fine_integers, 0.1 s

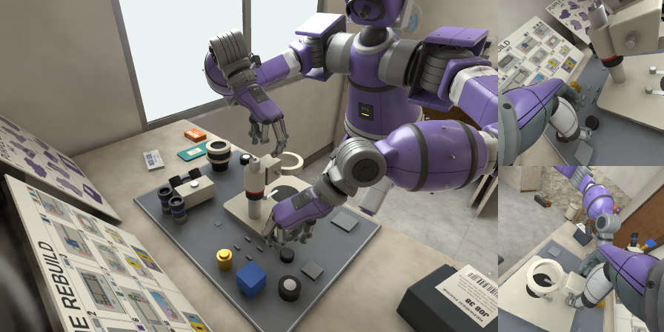R 517 -18 201, 1 -1 -100, 1 100 -1, 54, tips 15 12 125, 23 82 125, 6 82 126, -10 40 66. L 600 132 66, -1 0 -100, -79 61 1, 45, tips 15 -17 124, 24 -77 126, 6 -77 126, -10 -40 66. Base. Camera 932 361 514, -58 -60 -55, -72 69 -1
51721,-1784,20086,233,31351,-138,5443,1489,1241,12469,2347,8163,12543,594,8206,12576,-1004,4035,6569,59978,13198,6610,13809,-28141,-83,4465,1492,-1720,12442,2362,-7679,12551,592,-7691,12551,-992,-4016,6634,0,0,0

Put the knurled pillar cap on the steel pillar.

50733,-5897,20473,2305,31289,-169,5433,1491,1234,12473,2394,8227,12544,594,8154,12590,-1002,4034,6518,60025,13184,6562,13832,-28169,-37,4443,1485,-1672,12439,2365,-7633,12549,596,-7657,12554,-918,-4014,6582,3,-9,-6
